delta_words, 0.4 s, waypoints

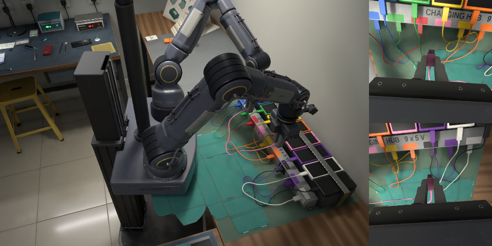R 323 797 687, 0 100 1, 29 1 -96, 12. L 257 828 905, 0 100 0, 29 0 -96, 15. Base. Camera 998, -1 71 70, 100 2 0

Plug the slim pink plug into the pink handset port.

R left 1 down 47 near 1 tipaway 0 close 12 L right 8 down 103 away 4 tipaway 0 close 15 B500500500
